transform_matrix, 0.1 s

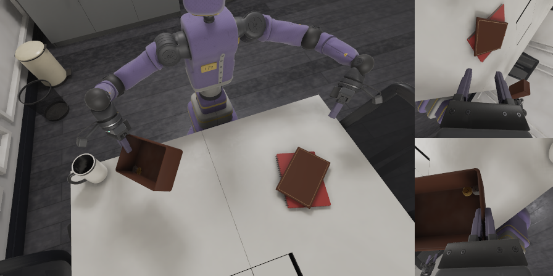R 352 -386 204, 46 5 -89, -68 -62 -39, 5. L 441 325 159, 46 -57 -68, 43 -53 73, 42. Camera 744 -194 826, -48 9 -87, 31 95 -7
right matrix: 0.571 -0.678 0.462 0.352 -0.782 -0.621 0.055 -0.386 0.250 -0.393 -0.885 0.204; gripper: 0.005
left matrix: 0.772 0.433 0.465 0.441 0.635 -0.526 -0.566 0.325 -0.001 0.732 -0.681 0.159; gripper: 0.042

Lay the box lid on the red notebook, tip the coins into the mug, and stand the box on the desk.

right matrix: 0.393 -0.786 0.478 0.350 -0.899 -0.438 0.019 -0.403 0.194 -0.437 -0.878 0.209; gripper: 0.000
left matrix: 0.772 0.434 0.464 0.441 0.635 -0.525 -0.566 0.325 -0.002 0.732 -0.681 0.159
